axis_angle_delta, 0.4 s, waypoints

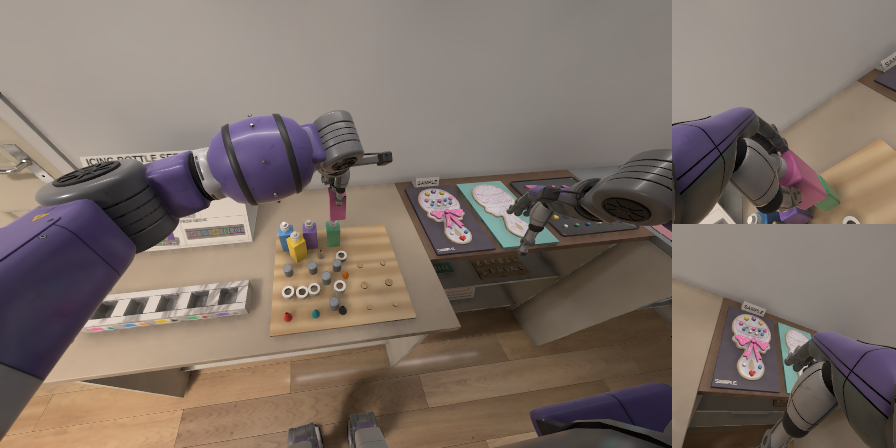R 332 -450 1062, 0 0 -100, 88 -48 0, 96, tips 15 -12 123, 21 106 124, 4 106 125, -13 107 122. L 504 -82 1063, 1 0 -100, -100 3 -1, 36, tips 15 -20 124, 23 -71 125, 6 -72 125, -10 -42 56. Base. Camera 84 -12 1430, 65 -10 -75, -15 -99 0

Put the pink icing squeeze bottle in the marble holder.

right position: 0.0 0.0 0.1; rotation: 0.00 0.15 0.99 0.6; thumb: 0.0 0.0 0.0
left position: -2.3 11.5 0.0; rotation: 0.18 0.64 -0.75 0.6; gripper: 2.1; thumb: 0.2 -2.7 -0.8; index: -0.1 1.5 -0.4; middle: 0.0 1.3 -0.5; ring: 0.0 0.0 -0.1
base: 0.0 0.0 0.0
